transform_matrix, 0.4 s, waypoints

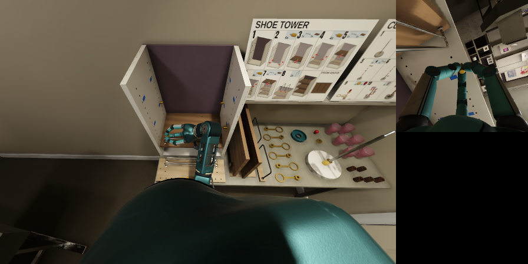R 476 -31 217, 41 86 -32, -42 48 77, 6, tips 0 -11 152, 10 6 153, -10 6 152. Base. Head -23 56. Camera 96 -28 771, 52 -22 -83, -39 -92 0
matrix: -0.809 -0.422 0.409 0.476 0.181 0.484 0.856 -0.031 -0.559 0.767 -0.316 0.217; gripper: 0.006; thumb: 0.000 -0.011 0.152; index: 0.010 0.006 0.153; middle: -0.010 0.006 0.152
base: 0.000 0.000 0.000
head: -0.402 0.976

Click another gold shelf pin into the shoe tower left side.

matrix: -0.797 -0.413 0.440 0.514 0.415 0.154 0.897 -0.031 -0.438 0.898 0.048 0.247; gripper: 0.000; thumb: 0.000 0.003 0.145; index: -0.009 -0.006 0.140; middle: 0.006 -0.004 0.141
base: 0.000 0.000 0.001
